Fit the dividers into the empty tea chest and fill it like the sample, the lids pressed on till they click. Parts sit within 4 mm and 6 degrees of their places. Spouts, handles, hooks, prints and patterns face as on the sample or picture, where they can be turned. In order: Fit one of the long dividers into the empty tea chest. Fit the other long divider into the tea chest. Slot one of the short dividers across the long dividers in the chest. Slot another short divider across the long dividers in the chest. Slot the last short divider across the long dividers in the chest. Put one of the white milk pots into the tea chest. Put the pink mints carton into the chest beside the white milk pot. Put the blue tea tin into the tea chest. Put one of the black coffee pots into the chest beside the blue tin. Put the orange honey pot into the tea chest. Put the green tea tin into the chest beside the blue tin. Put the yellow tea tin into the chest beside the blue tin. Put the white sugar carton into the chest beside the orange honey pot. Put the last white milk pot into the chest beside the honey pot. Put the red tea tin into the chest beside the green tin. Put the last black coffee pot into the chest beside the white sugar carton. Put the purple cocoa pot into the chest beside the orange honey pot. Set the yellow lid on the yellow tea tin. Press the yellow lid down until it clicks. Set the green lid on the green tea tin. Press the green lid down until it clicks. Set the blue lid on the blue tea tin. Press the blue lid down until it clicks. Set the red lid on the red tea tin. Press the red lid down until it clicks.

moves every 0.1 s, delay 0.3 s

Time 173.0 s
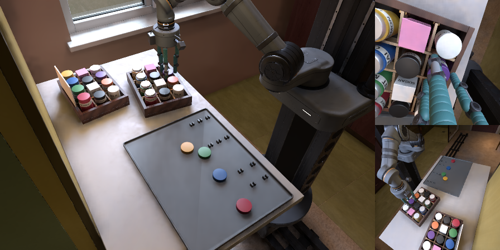C546 R479679498500600498512502599049e521581467

R511493455
R512496448
R512497447
R512498447
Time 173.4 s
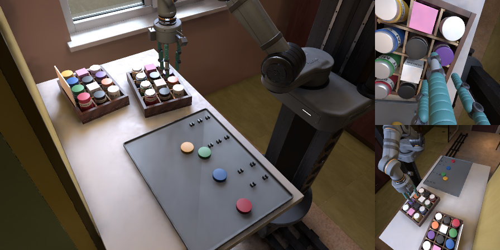C546 R480672491500600498512502599056e525575461

R512499447
R512500446501500499500
R512500447
R512501447500500500500
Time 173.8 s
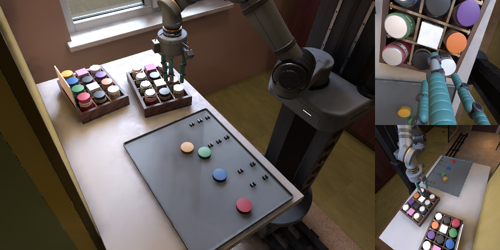C546 R486670466500600498512501599056e532569445

R512502447
R512503447
R511506447
R511510448e509505473
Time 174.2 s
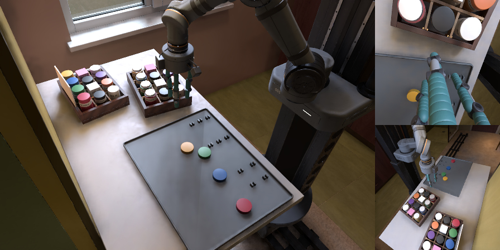C546 R491670446500600500512500599056e539566431

R511515450e508507474
R511521454e503511476
R508526464
R504525479
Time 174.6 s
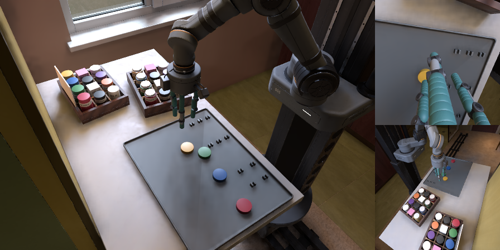C546 R496674420501600500512500599056e544566419

R502518492
R501509498
hold
R500500500500500500500
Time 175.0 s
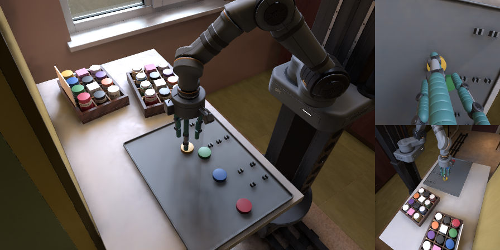C546 R499684407501600500512500599056e544571410

hold
hold
R500508500
R500516500
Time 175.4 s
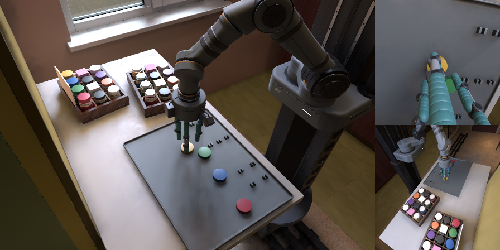C546 R499685407501600500512500599056e543572410

R500518500
R500515500
R500509500
hold
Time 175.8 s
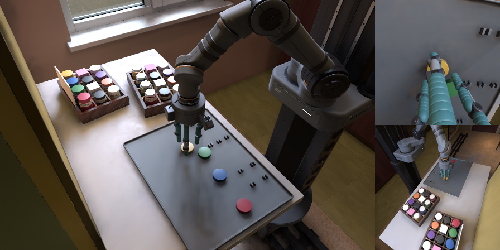C546 R499689407501600500512500599056e542574410

hold
R500499500500500500482
hold
hold
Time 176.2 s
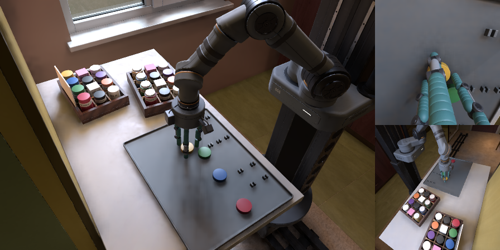C546 R499693407501600500512500599056e540576410

hold
hold
hold
R500500500500500500493
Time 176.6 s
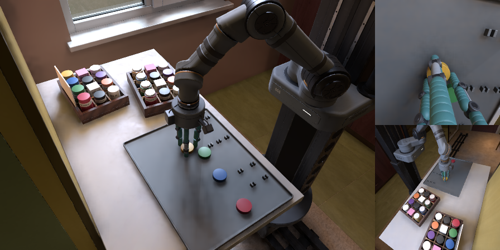C546 R499693407501600500512500599044e540576410

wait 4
R500491500500500500504
R500481501
R497469506
R492461514
R485462525
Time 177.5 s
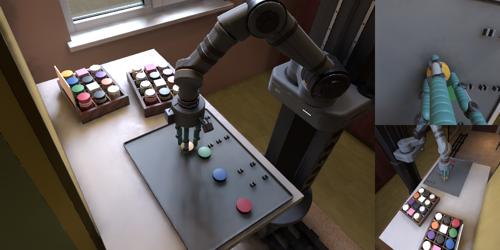C546 R499690407501600500512500599044e541575410

R480470535500501499500
R476479542
R474485545
R474489546500501500500
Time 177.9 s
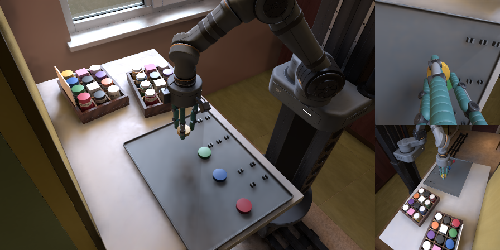C546 R495675414500600500512500599044e544568413

R474492546
R473495547
R473498546
R474499546500501501500e476514529
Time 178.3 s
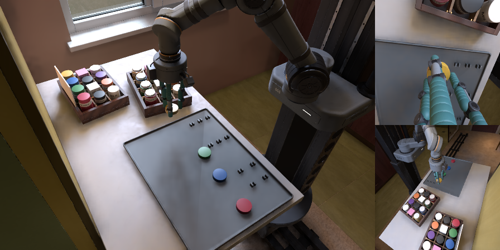C546 R484669434501600500514500599044e537568424

R474499546e477517529
R474500546e476516531
R473501546
R473501546500501501500
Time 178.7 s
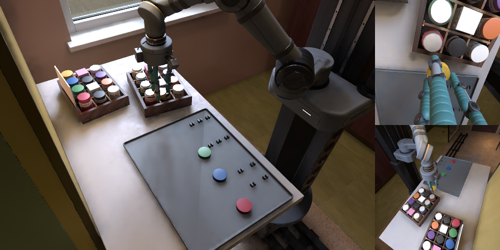C546 R473668453502600499514501599044e526572436

R473501546
R474501546
R473502546
R474504544500501501500
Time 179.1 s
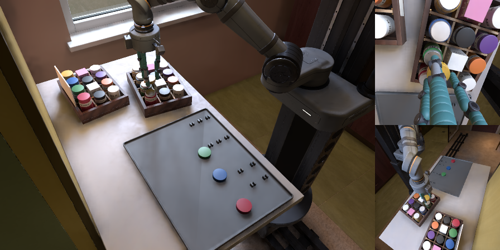C546 R463668471502600499515501599044e515579451

R477505540
R483505530
R489505519
R494503508
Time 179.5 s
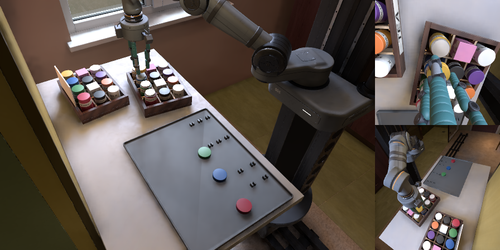C546 R452669490502600499516501599044e505589467

hold
hold
hold
R500503500
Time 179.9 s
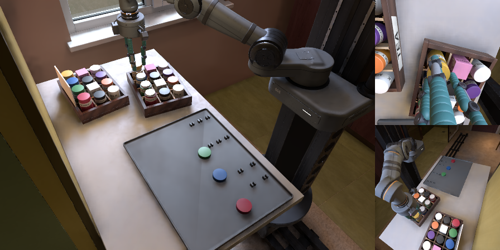C546 R447671499501600499516501599044e500596477

R500506500
R500507500
R500506500
R500506500
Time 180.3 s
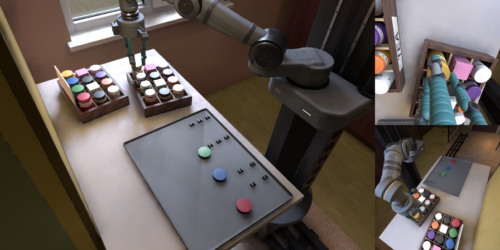C546 R446671499501600499516501599044e500596477

R500505500
R500503500
hold
hold
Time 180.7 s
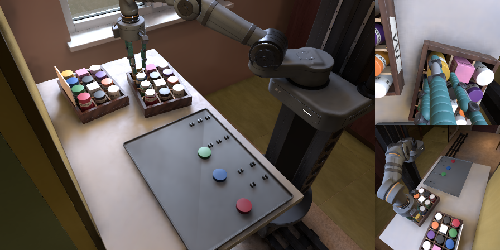C546 R447674499501600499516501599044e500597477

R500500500500500500510
R500500500500500500505
hold
hold
R500496500
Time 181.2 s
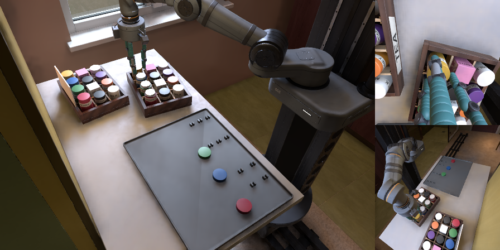C546 R447675499501600499516501599045e500598476

R500489500
R499488500
R500493500
R500498500
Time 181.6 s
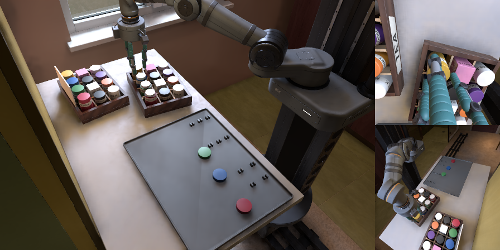C546 R447675499501600499516501599049e500597476

hold
hold
hold
R500500500500500500471
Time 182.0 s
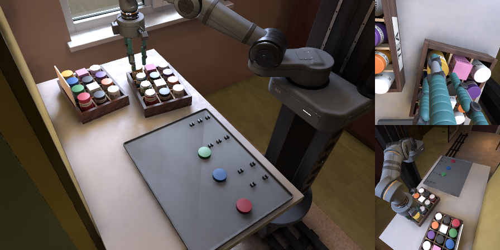C546 R446671499501600499516501599049e500596477

hold
R500500500
hold
hold
hold
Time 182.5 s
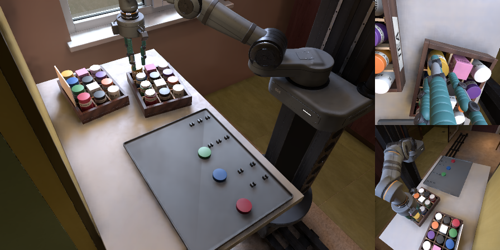C546 R446671499501600499516501599044e500596477

R500502500
R500505500
R500508500
R500510500
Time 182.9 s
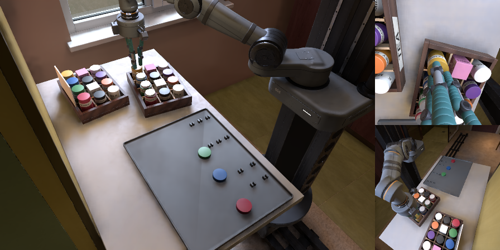C546 R446671499501600499516501599020e500596477

R500514500
R500518500
R500521500
R499524500
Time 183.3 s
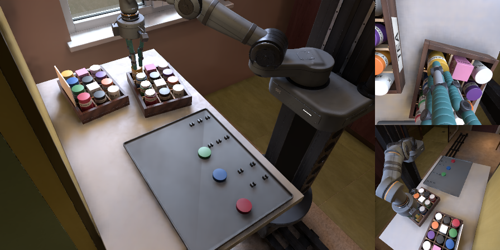C546 R446672499500600499516500599020e500597477

R499525500
hold
hold
R499510500
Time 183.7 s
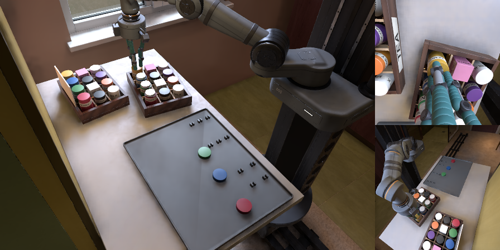C546 R447672499499600500516500599020e500597476

R499497500
R500491499500500500500e502496497
R503487496501501502535e505490491
R511488485501502501500e510482481
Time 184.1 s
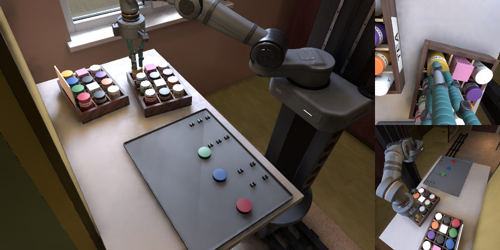C546 R446672499500600500516500599020e500597477

R518492473500503499500
R524495463499503498500
R529496458500504499500
R531497457500504499500
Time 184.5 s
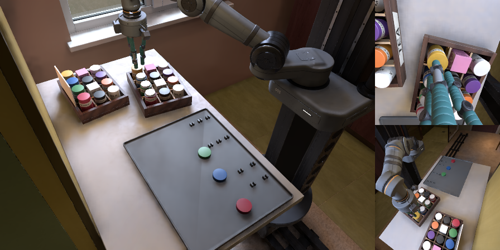C546 R449668495499600500518500598028e503593473

R532498456500504499500
R531499456500504499500
R530500457500504499500
R530500456500504499500
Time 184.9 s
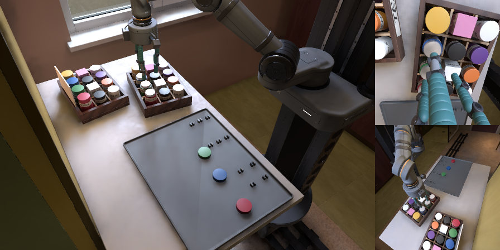C546 R460667480500600499523501597055e513581457

R531500456500504499500
R531500456500504499500
R530500457500504499500
R530501457500504499500
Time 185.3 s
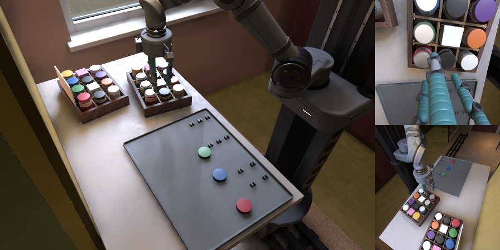C546 R473666461500600500529501596055e525573442

R530502457500504499500
R530503456500504499500e525495474
R530505456500504499500e525496475
R530507457500504499500e523495477
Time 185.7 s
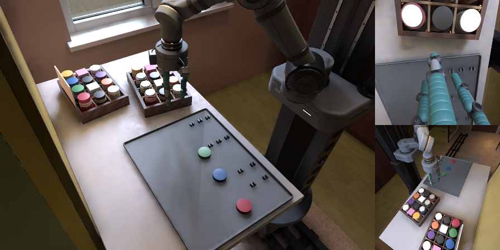C546 R486666442500600500535500594055e538567429

R529509458499504499500e523498479
R529513458499504499500e520499480
R528517459500504500500e515500480
R524525463500503500500e510507481
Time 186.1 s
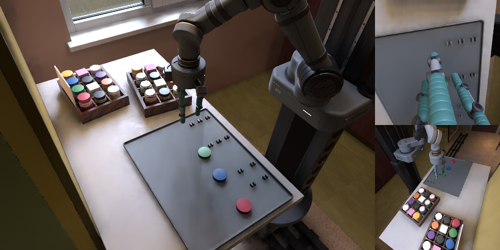C546 R500669421500600500541499591055e549564418

R520530471500503499500e503512484
R513528482e497510490
R505521492e495508495
R500512498499500500500
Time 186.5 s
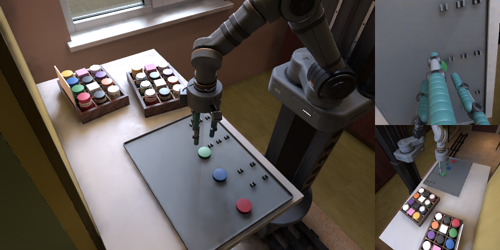C546 R510676407501600500546499589055e556565410

hold
hold
R500500500
R500502500
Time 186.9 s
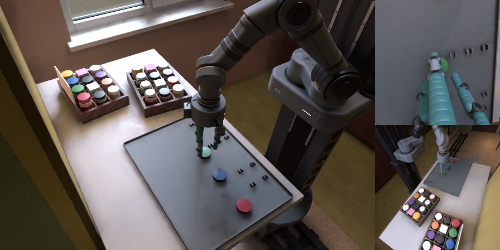C546 R514685402501600500547499588055e555569407

R500508500
R500515500
R500517500
R500515500
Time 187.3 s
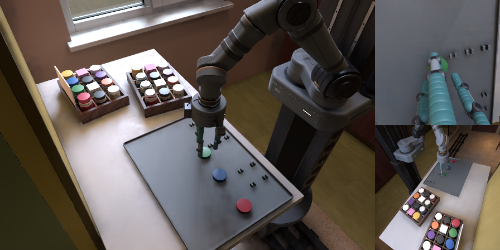C546 R514686402501600500547500588055e554569407

R500509501
hold
hold
R500499500500500500482
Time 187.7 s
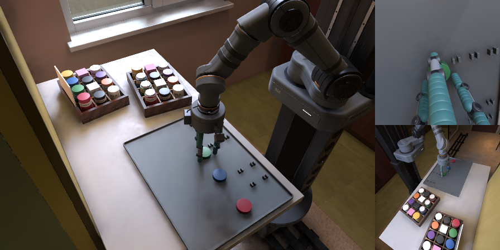C546 R514692402501600500547499588055e551573406

hold
hold
hold
hold
hold
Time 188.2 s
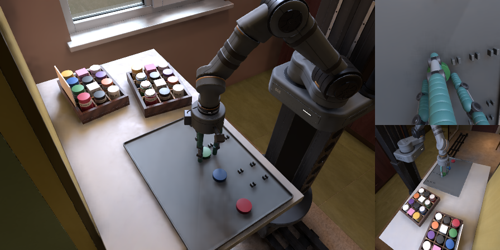C546 R514693402501600500547499588050e551573406

hold
hold
R500492500
R499482500500500500504
R497470504500499500500
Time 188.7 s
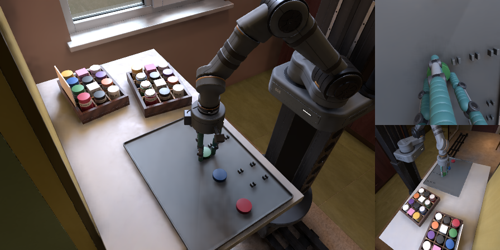C546 R514693402501600500547499588044e551573406

R493461510
R485461520500497500500
R478468529500496499500
R472477535500495499500
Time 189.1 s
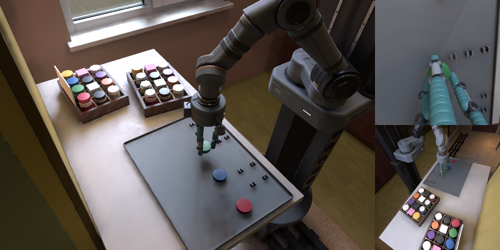C546 R513683403501600500546500589044e554569407

R469484539500494499500
R469489540500494500500
R469493541500494500500
R468496541500494500500
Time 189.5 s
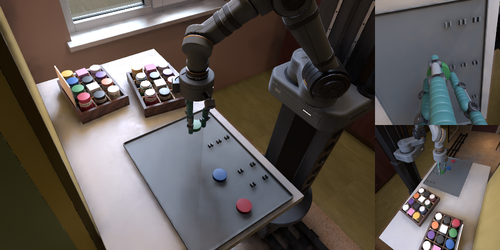C546 R503670415501600500541500591044e553564413

R468498541500494500500
R468499541501494501500
R468500540501494501500
R468501540500494501500
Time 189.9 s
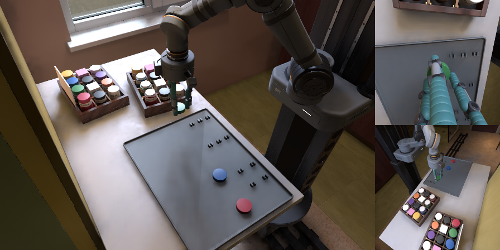C546 R491668431502600499533500594044e542566423

R468502540500494501500e473517526
R468502541500494501500
R469502540500494501500
R470503538500494501500
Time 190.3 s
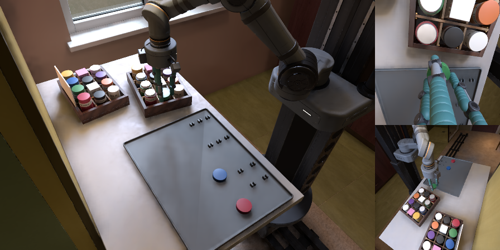C546 R478668448502600500524500597044e529571434

R472504535500495501500
R480505525500496501500
R487505515
R494503506
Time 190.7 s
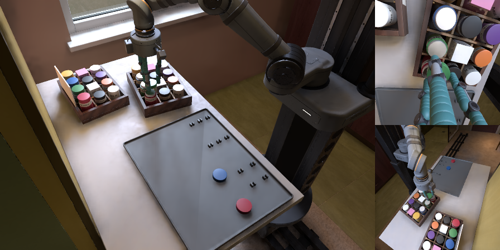C546 R463669467502600500514500599044e517579446

hold
hold
hold
R500504501
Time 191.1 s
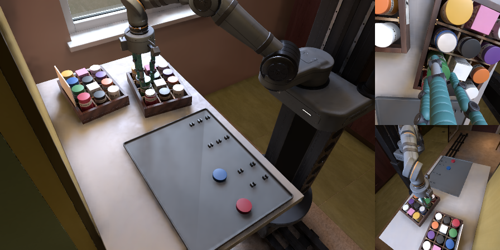C546 R458671473501600500512500599044e511583453

R500507500
R500507500
R500506500
R500506500
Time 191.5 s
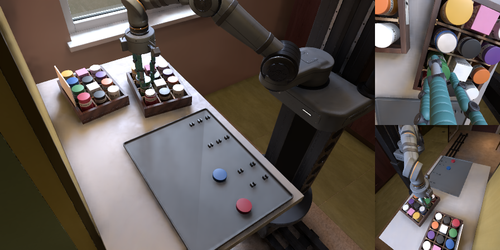C546 R458671473501600500512500599044e511583453

R500505500
R500503500
hold
hold
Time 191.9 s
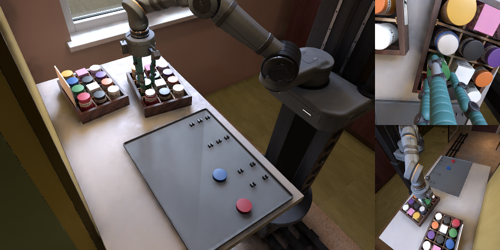C546 R458674473501600500512500599044e511584453

R500500500500499500510
R500500500500499500505
hold
hold
R500496500
